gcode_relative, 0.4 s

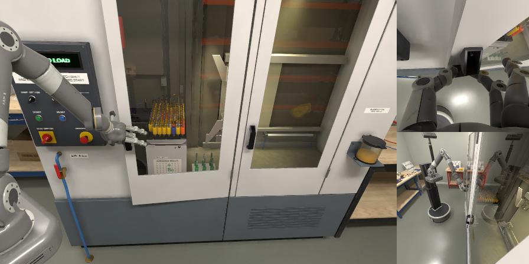R 659 223 1064, 64 13 -76, 47 -85 25, 23, tips 0 -24 175, 30 95 176, 0 23 177, -30 95 176. Base. Camera -2 -603 1717, 74 45 -51, 54 -84 3

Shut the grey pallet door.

G91 G1 X20.8 Y19.8 Z0.1 A0.0 B-0.1 C-2.6 S8.6
